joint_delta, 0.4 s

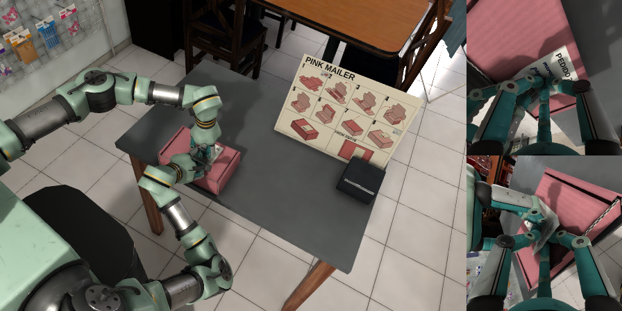R joints 40 13 -59 119 35 -115 -88, 549 -7 890, 81 12 -57, -57 -8 -82, 13, tips 0 -15 146, 10 8 145, -13 8 146. L joints 89 3 -98 59 -117 98 33, 595 -5 883, 1 0 -100, 99 14 1, 5, tips 0 11 144, 9 -5 144, -9 -5 144. Torso joints 342. Base. Camera 77 -424 1753, 52 31 -80, 60 -80 7

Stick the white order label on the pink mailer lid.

R499501501501501497500507t500499501i509501502m498500501 L493499498496502499498506t500503502i503498501m497498501 B500500500
